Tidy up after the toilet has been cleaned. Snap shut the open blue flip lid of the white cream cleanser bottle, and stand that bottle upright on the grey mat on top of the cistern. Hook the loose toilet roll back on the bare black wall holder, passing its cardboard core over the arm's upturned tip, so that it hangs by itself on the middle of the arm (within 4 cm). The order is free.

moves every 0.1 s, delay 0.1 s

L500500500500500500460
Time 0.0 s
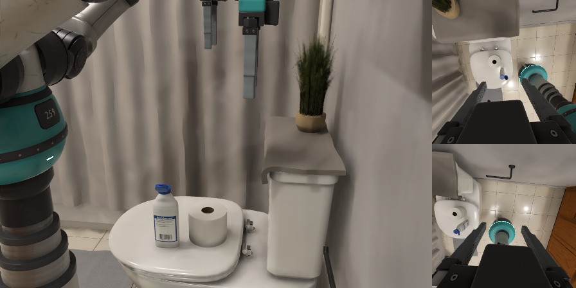C520 R514536411499600500486500401080e464488368 L496526503501600500487500401080e438493527

L498504500500502500460
L496509499500504500460e500514507
L492519498499508499460e499525512
L487530498499513499460e495535516
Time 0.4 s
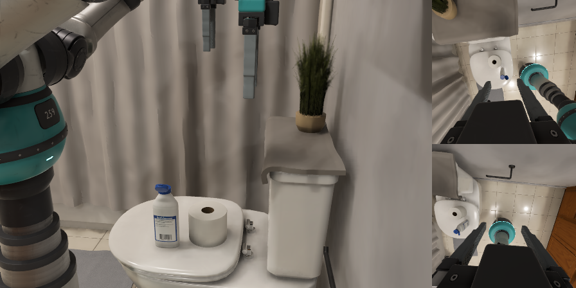C520 R514536410499600500487500401080e464488368 L494529502501600500483500402054e438495528

L484537498498516499460e491541517
L482540497498517499460e489543515
L481542497499518499500
L481542497499518499500
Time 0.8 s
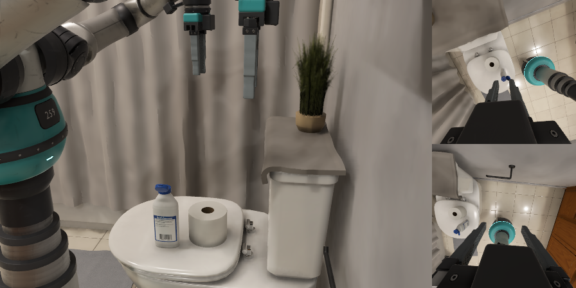C520 R514536411499600500486500401080e464488368 L487546501503600498459499409018e434512535

L482541497498518499500
L482541497498518499500
L482541496498518499500
L481541496498518499500e475525502
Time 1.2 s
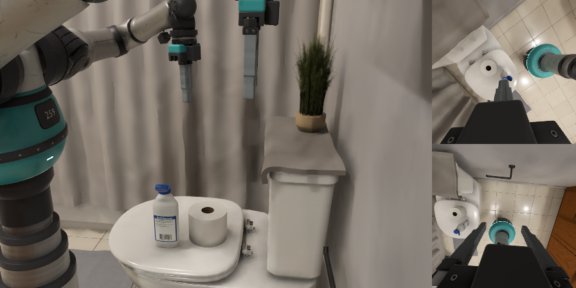C520 R514536411499600500486500401080e464488368 L479564500503600495436498423000e426527538

L481542497498518498500e470518501
L481541497499518498500e472517499
L481541497499518499500e473516498
L482541496498518499500e474509498
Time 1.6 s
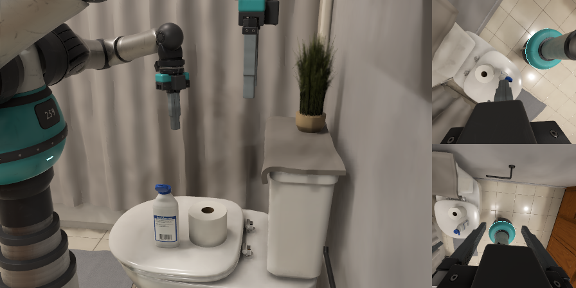C520 R514536411499600500487500401080e464488368 L471583498504600492417498444000e414537539

L482541496498518498500
L481541497499518498500
L482539497499518498500e483496498
L482538497498517499500e489489500
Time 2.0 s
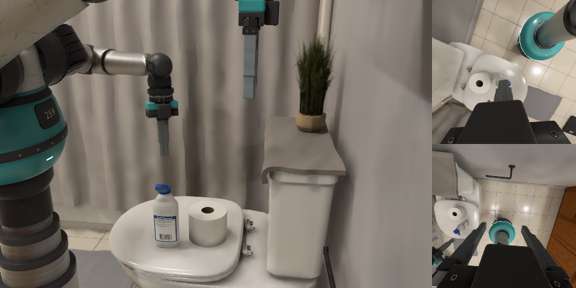C520 R514536410499600500486500401080e464488368 L463601497503599489405499468000e403540537

L485531498499513499500e495485502
L490521499499509499500e500487502
L496510499499505499500e502492501
L499503500500502500500
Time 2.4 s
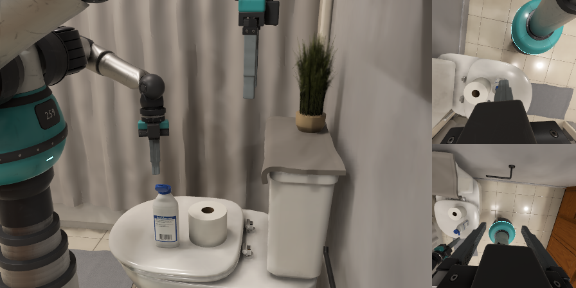C520 R514536410499600500486500401080e464488368 L458613496502599486401500486000e401534538

hold
hold
hold
L500511499500499500500
L500523498e517492503
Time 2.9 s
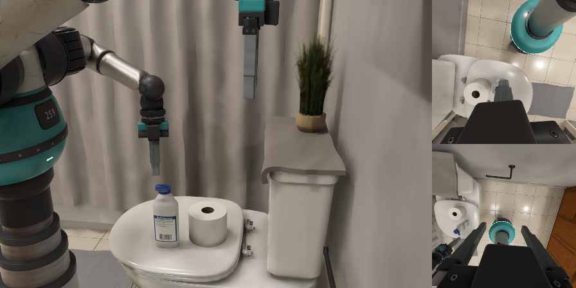C520 R514536411499600500486500401080e464488368 L458613496502599486401500487000e401534538

L500529499e525487504
L500530500e526490503
L500527500e525495501
L500522501e522497500
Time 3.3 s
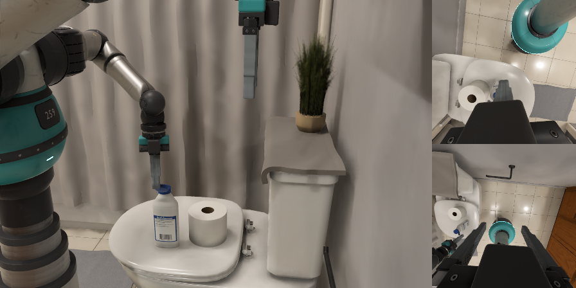C520 R514536411499600500486500401080e464488368 L458625495501599486401500486000e411530539

L501513505
L501504509
L501498512
L501494513e492494501
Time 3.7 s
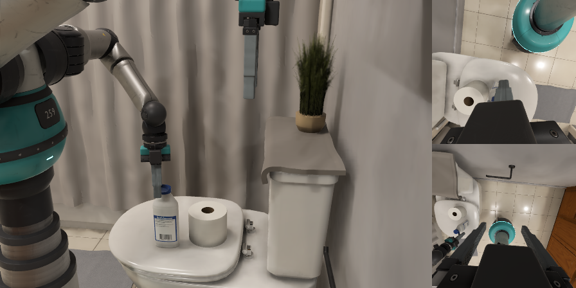C520 R514536411499600500486500401080e464488368 L458631497502599486401500486000e416529539

L501490512e490493501
L500488510
L500489510
L501490512
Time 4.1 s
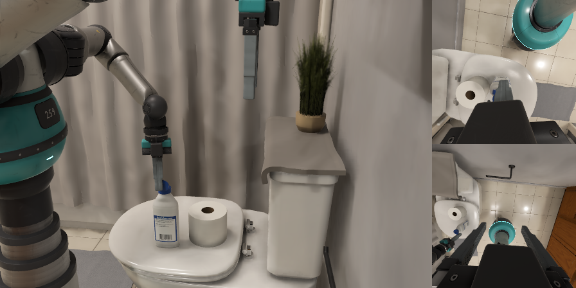C520 R514536410499600500486500401080e464488368 L458628502502599486401500486000e411527539

L502494514
L502497515
L502501515
L503505514
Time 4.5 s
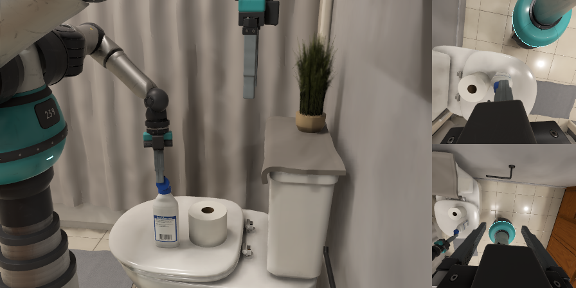C520 R514536411499600500486500401080e464488368 L459625508502599486401500486000e407525539

L503508512
L503510510
L502509507
L501507505
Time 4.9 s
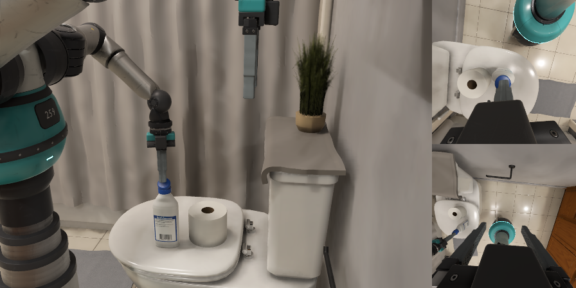C520 R514536411499600500486500401080e464488368 L460628514502599486401500486000e409526539

L500505504
L500503502
L500502501
hold
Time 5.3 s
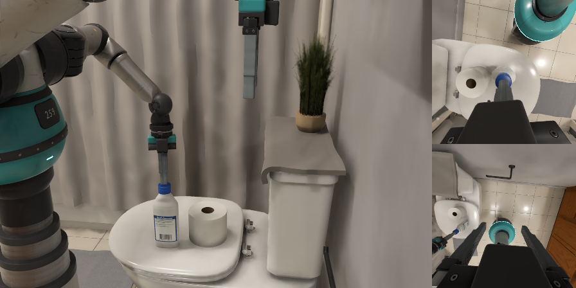C520 R514536411499600500486500401080e464488368 L460630515502599486401500486000e410526539

hold
L500496500500500500540
L500493500498500500540
L500493499492500499540
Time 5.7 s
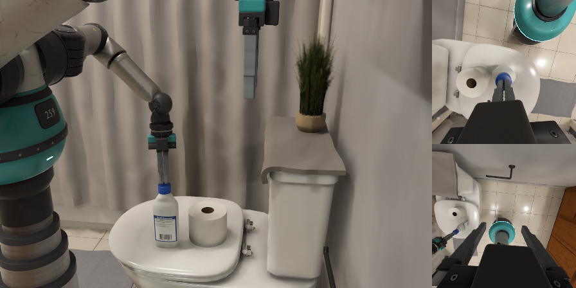C520 R514536411499600500486500401080e464488368 L460629515502599486401500486008e410526539

L500496499487500498540
L500498499484500498540
L500498498482500498534
L500498498482500498500
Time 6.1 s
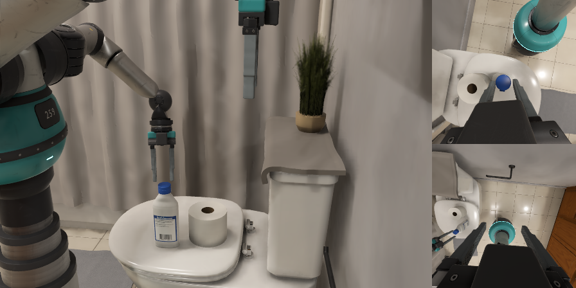C520 R514536410499600500486500401080e464488368 L460627515504594467401499486044e407526539

L500498498482500497500e500512499
L501499498482500497500
L501501498484500498500
L501507498489500499500
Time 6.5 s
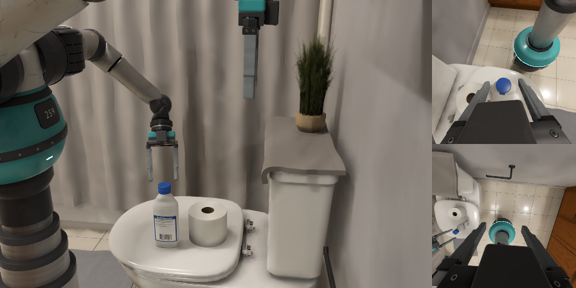C520 R514536411499600500486500401080e464488368 L460627514508582443401500486064e407530539

L501513498494500499500e522503500
L500517499497500499500e528499500
L499518500e527499498
L500515500
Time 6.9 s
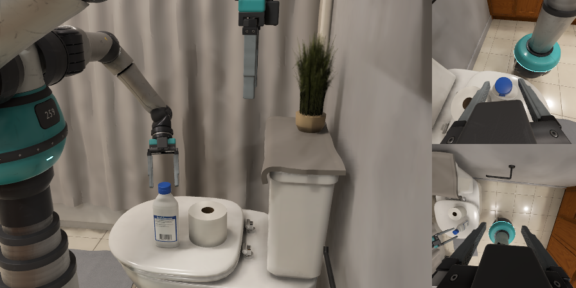C520 R514536410499600500486500401080e464488368 L460633514508576436401500487064e417531539

L501509500
L499505500
hold
hold
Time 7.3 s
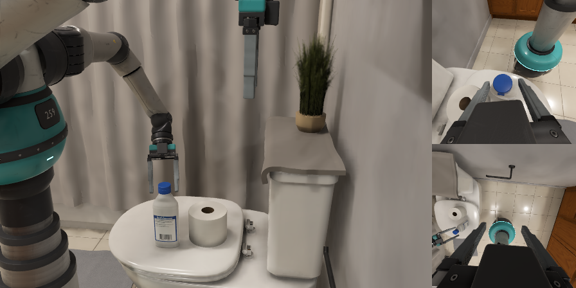C520 R514536411499600500486500401080e464488368 L460636514509576436401500487064e424532538

hold
hold
L500500499501500500460
L500500499501500500460
L501500500500500500460
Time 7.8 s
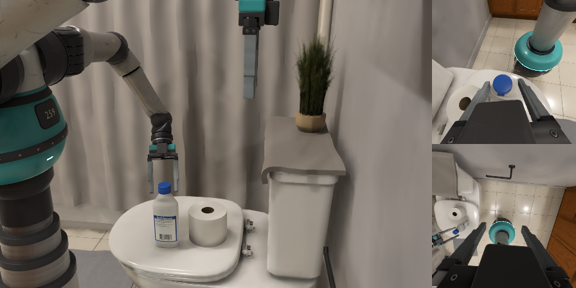C520 R514536411499600500486500401080e464488368 L460636513508577437401500487058e423532538

L501500501500500500460
L500500500500500500460
L499500500500500500490
L499500500500500500490
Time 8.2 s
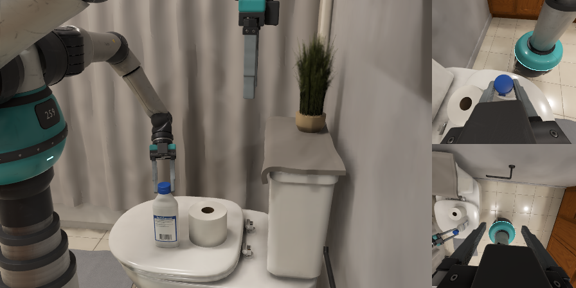C520 R514536411499600500486500401080e464488368 L461636514509577437401500487039e423532538

L499500500500500500490
hold
hold
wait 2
L501494500
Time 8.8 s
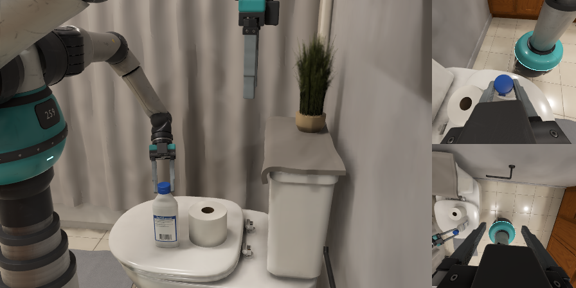C520 R514536411499600500486500401080e464488368 L460636514509577437401500486039e423532538

L502486500500499501500
L505471498499498500500e473492504
L504459499498497499500
L506453501499495499500
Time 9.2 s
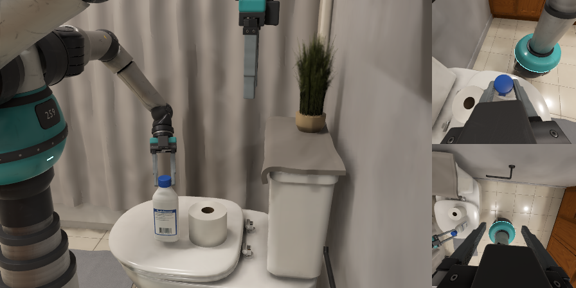C520 R514536411499600500486500401080e464488368 L461628513509577437401499485039e416530539

L509451500499493499500
L513449498499491499500e467491496
L516448498499488498500
L520448499499486498500
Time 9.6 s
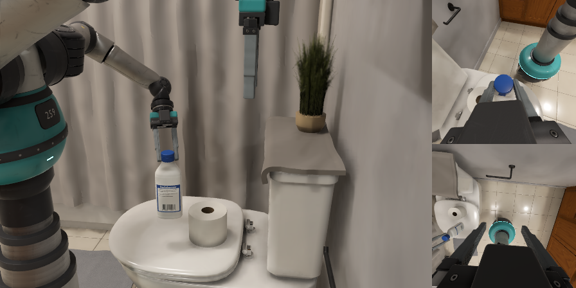C520 R514536411499600500486500401080e464488368 L465607513516577439404499473039e401524538

L522449499499485499500
L526450498499485499500
L527451498499484499500
L531452498499484499500
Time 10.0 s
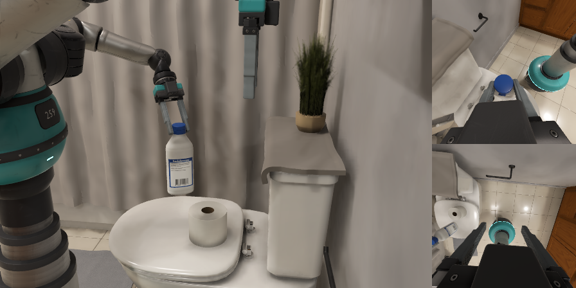C520 R514536411499600500486500401080e464488368 L475586513530577444412500452039e393519536

L533454499499484499500
L536456498499484498500
L537458498499484498500
L540460497499484498500
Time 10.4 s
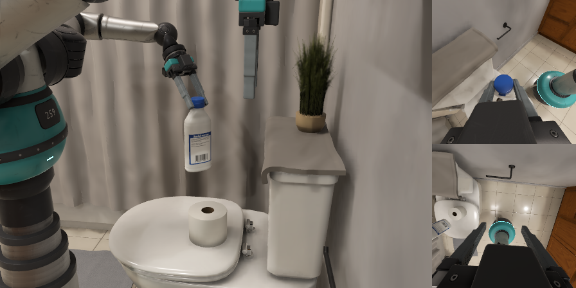C520 R514536411499600500486500401080e464488368 L490567512543577452426500433039e395516536

L542462498499484498500
L545464498499484498500
L546467498500483499500
L547471497500484498500
